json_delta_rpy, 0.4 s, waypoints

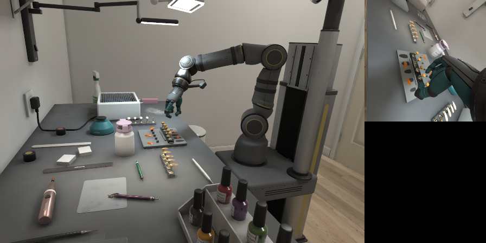R 386 -41 816, 3 2 -100, 77 64 4, 17, tips 14 19 91, 14 60 92, 5 37 62. Base. Camera 611 813 1093, -28 -91 -31, -96 28 4

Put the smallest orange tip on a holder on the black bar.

{"arm": {"position": {"x": -1.1, "y": -1.6, "z": -18.2}, "rotation": {"roll": 0.1, "pitch": 0.2, "yaw": 2.0}, "grip": 0.12, "thumb": {"thumb_x": -0.5, "thumb_y": 1.0, "thumb_z": 0.2}, "index": {"index_x": 0.7, "index_y": -7.7, "index_z": -0.8}, "middle": {"middle_x": 0.0, "middle_y": 0.0, "middle_z": -0.8}}, "base": {"forward": 0.1, "left": -0.1, "turn_left": 0.0}}
